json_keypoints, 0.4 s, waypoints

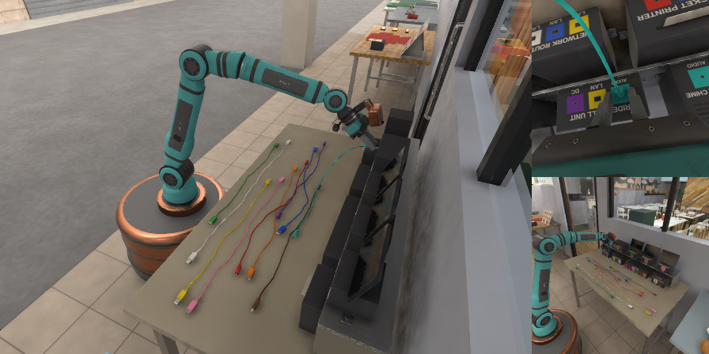R 955 -85 173, 73 -17 -66, 22 97 0, 27. Camera 773 -1183 783, -17 79 -60, 98 22 1
{"arm": {"points": [867.0, -64.8, 252.6, 949.3, -107.6, 173.0, 959.9, -61.8, 173.2]}}

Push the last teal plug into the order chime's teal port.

{"arm": {"points": [814.7, -53.1, 280.5, 890.5, -106.6, 200.9, 906.9, -62.6, 200.8]}}
